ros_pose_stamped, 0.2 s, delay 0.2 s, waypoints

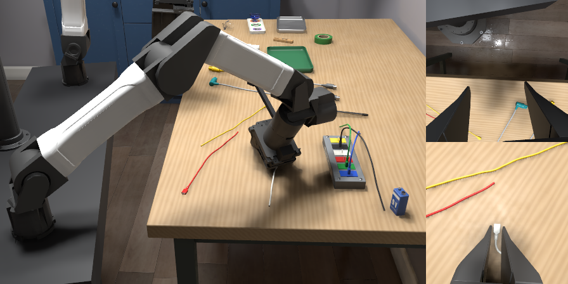R 492 -21 814, -15 52 -84, 96 27 0, 14. L 285 285 992, -11 2 -99, 5 100 1, 75. Camera 283 -933 1369, 10 85 -51, 99 -13 -2
right_pose: {position: {x: 0.4915, y: -0.0207, z: 0.8139}, orientation: {x: -0.580, y: -0.763, z: -0.170, w: 0.227}}
right_gripper: {position: 0.0144}
left_pose: {position: {x: 0.2848, y: 0.2854, z: 0.9923}, orientation: {x: -0.025, y: -0.998, z: -0.006, w: 0.054}}
left_gripper: {position: 0.0750}

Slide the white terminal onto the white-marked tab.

right_pose: {position: {x: 0.4913, y: -0.0209, z: 0.8141}, orientation: {x: -0.581, y: -0.764, z: -0.166, w: 0.226}}
right_gripper: {position: 0.0000}
left_pose: {position: {x: 0.2850, y: 0.2856, z: 0.9922}, orientation: {x: -0.025, y: -0.998, z: -0.006, w: 0.054}}
